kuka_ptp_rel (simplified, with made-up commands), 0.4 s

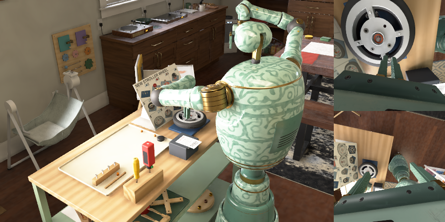R joints 141 54 -108 101 -110 133 -135, 408 -300 449, 0 0 -100, -74 -67 0, 110. L joints 79 18 -90 89 106 -103 5, 463 53 98, 0 2 -100, -99 14 0, 11. Torso joints 388. Base. Camera -869 1116 1050, 72 -50 -47, -58 -81 -3

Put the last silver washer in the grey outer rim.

R: PTP_REL {A1 -0.01, A2 -0.06, A3 0.03, A4 0.00, A5 0.02, A6 0.00, A7 0.06}
L: PTP_REL {A1 -0.15, A2 -11.91, A3 0.63, A4 -13.83, A5 -0.26, A6 -0.13, A7 -4.65}
L: GRIP(9.4)
